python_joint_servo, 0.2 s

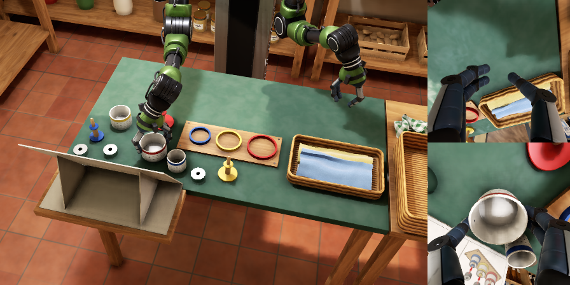R joints -10 21 80 -33 -77 -124, 635 -179 45, 0 0 -100, -71 71 0, 82, tips 0 -51 145, 12 49 147, -12 48 147. L joints 34 -11 132 -16 -84 -158, 347 440 127, 0 0 -100, 50 86 0, 31, tips 0 25 145, 12 -23 146, -12 -23 147. Torso joints 690. Base. Camera 1524 223 1187, -63 -13 -76, -22 97 1
right.servo_j([-0.179, 0.362, 1.392, -0.572, -1.347, -2.165])
right.gripper.move(0.082)
right.move_thumb(0.000, -0.051, 0.145)
right.move_index(0.012, 0.049, 0.147)
right.move_middle(-0.012, 0.048, 0.147)
left.servo_j([0.602, -0.194, 2.308, -0.279, -1.464, -2.764])
left.gripper.move(0.031)
left.move_thumb(0.000, 0.025, 0.145)
left.move_index(0.012, -0.023, 0.146)
left.move_middle(-0.012, -0.023, 0.147)
torso.move(0.690)
base.move(0.000, 0.000, 0.000)

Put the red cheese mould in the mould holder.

right.servo_j([-0.180, 0.364, 1.409, -0.571, -1.364, -2.174])
right.gripper.move(0.067)
right.move_thumb(0.000, -0.036, 0.145)
right.move_index(0.012, 0.037, 0.147)
right.move_middle(-0.012, 0.035, 0.147)
left.move_index(0.012, -0.024, 0.147)
left.move_middle(-0.012, -0.024, 0.146)
